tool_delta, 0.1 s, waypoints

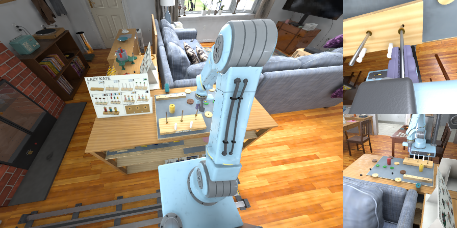R 168 548 485, 0 100 0, 99 0 15, 7. Base. Head -10 52. Camera 716, 0 79 62, 100 0 0

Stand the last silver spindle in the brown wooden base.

R498502500500500500493 B500501500 E499500
